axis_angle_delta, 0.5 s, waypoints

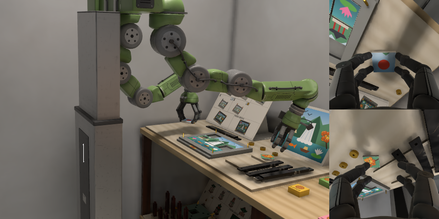R 569 -291 96, -29 23 -93, -63 -78 0, 61, tips 19 -39 147, 18 38 147, -18 39 146, -18 -39 146. L 443 226 89, 0 1 -100, -52 86 1, 50, tips 19 31 147, 18 -35 146, -18 -33 146, -18 33 146. Base. Camera -560 -1414 581, 45 86 -22, 89 -46 3

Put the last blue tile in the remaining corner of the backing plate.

right position: 0.0 0.0 0.0; rotation: 0.96 0.27 -0.10 0.1; index: 0.0 0.0 0.0; middle: 0.0 0.0 0.0; ring: 0.0 0.0 0.0
left position: 5.8 -11.9 -0.5; rotation: -0.01 -0.01 -1.00 26.0; gripper: 3.5; thumb: 0.0 -1.0 -0.2; index: 0.0 1.4 -0.3; middle: 0.0 1.4 -0.3; ring: 0.0 -1.3 -0.3
base: 0.0 0.0 0.0
